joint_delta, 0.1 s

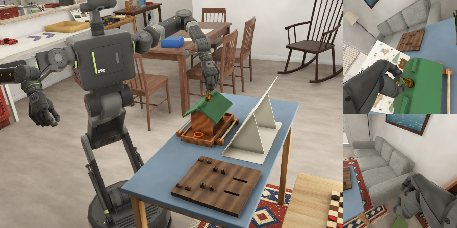R joints 26 90 -17 126 67 -58 73, 427 -347 341, 22 35 -91, 92 -38 8, 11, tips 18 29 107, 18 65 108, 7 44 74, -10 40 66, -21 39 60. L joints 56 110 -69 127 89 -37 4, 313 420 242, -1 0 -100, -96 28 1, 16, tips 15 -31 124, 23 -62 126, 6 -62 125, -10 -40 66, -21 -39 60. Torso joints 362. Base. Camera 1542 -494 860, -78 44 -44, 52 85 -8

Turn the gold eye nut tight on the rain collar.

R500500500500500500500501t500500500i500500501m500500500r500500500l500500500 L493500510565267442873499t500500499m500500500r500500500l500500500 B500500500
